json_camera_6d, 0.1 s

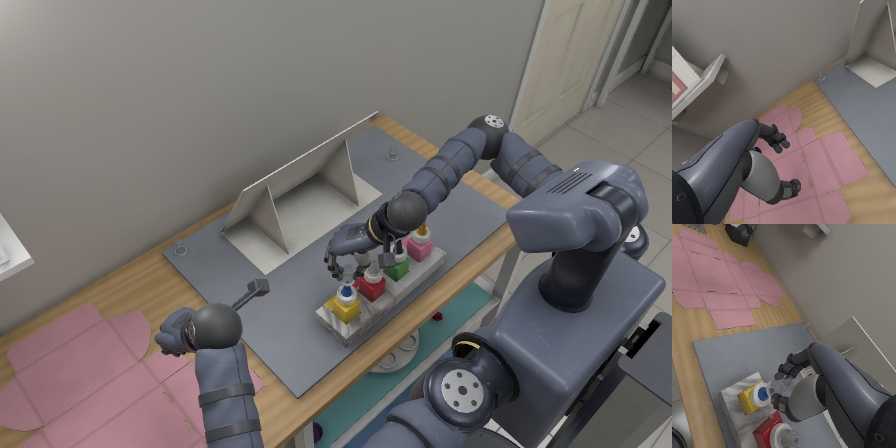R 24 103 1164, 0 68 74, -97 -17 15, 17, tips 15 29 124, 24 61 125, 6 61 125, -10 43 56, -22 42 51. L -240 218 979, -1 67 74, 77 48 -42, 48, tips 15 -15 125, 24 -78 126, 6 -78 125, -10 -41 66, -21 -39 59. Base. Camera 1985, 1 -67 -74
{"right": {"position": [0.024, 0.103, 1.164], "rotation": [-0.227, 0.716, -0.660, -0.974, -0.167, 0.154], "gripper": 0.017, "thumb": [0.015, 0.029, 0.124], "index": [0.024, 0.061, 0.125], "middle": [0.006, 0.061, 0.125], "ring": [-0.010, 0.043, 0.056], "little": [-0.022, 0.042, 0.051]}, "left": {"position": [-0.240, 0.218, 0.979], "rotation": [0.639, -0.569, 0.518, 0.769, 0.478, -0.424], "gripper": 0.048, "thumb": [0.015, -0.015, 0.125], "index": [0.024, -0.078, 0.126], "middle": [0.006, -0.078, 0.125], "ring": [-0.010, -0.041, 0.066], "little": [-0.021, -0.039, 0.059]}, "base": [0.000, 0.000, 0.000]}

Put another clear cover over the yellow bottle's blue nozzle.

{"right": {"position": [0.023, 0.106, 1.168], "rotation": [-0.227, 0.726, -0.649, -0.974, -0.175, 0.145], "gripper": 0.002, "thumb": [0.017, 0.045, 0.120], "index": [0.022, 0.053, 0.123], "middle": [0.006, 0.054, 0.122], "ring": [-0.011, 0.043, 0.056], "little": [-0.022, 0.042, 0.051]}, "left": {"position": [-0.240, 0.218, 0.979], "rotation": [0.639, -0.569, 0.518, 0.769, 0.478, -0.424], "gripper": 0.047, "thumb": [0.015, -0.015, 0.125], "index": [0.024, -0.078, 0.126], "middle": [0.006, -0.079, 0.126], "ring": [-0.010, -0.041, 0.066], "little": [-0.021, -0.039, 0.059]}, "base": [0.000, 0.000, 0.000]}
